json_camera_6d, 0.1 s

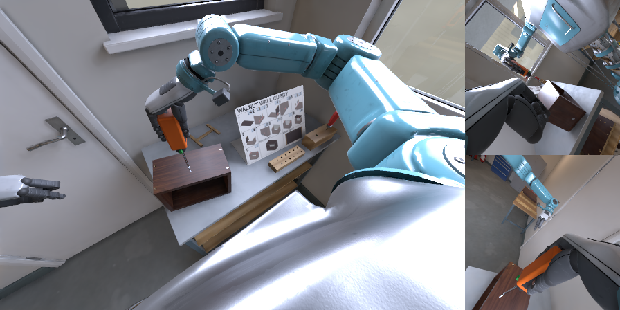R -153 -54 389, -14 62 77, -97 6 -22, 38, tips 12 12 128, 23 65 129, 3 64 135. L -452 106 402, 25 35 90, -92 38 11, 0, tips 21 -44 81, 17 -48 124, 6 -43 74. Base. Head -34 52. Camera 1471, 0 -61 -79
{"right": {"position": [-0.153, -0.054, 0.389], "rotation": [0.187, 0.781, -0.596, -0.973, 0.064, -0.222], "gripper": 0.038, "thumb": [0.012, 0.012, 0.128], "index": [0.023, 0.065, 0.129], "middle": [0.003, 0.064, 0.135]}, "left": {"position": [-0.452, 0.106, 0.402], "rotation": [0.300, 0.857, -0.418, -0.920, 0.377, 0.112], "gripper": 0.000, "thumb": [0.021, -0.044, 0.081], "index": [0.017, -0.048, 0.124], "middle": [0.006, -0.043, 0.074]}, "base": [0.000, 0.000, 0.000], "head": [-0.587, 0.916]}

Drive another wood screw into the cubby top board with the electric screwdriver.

{"right": {"position": [-0.205, -0.038, 0.376], "rotation": [0.196, 0.785, -0.588, -0.971, 0.073, -0.226], "gripper": 0.023, "thumb": [0.012, 0.028, 0.128], "index": [0.022, 0.056, 0.127], "middle": [0.004, 0.051, 0.131]}, "left": {"position": [-0.452, 0.105, 0.401], "rotation": [0.301, 0.858, -0.417, -0.919, 0.377, 0.112], "gripper": 0.000, "thumb": [0.022, -0.045, 0.081], "index": [0.017, -0.047, 0.125], "middle": [0.007, -0.044, 0.074]}, "base": [0.000, 0.000, 0.000], "head": [-0.587, 0.916]}
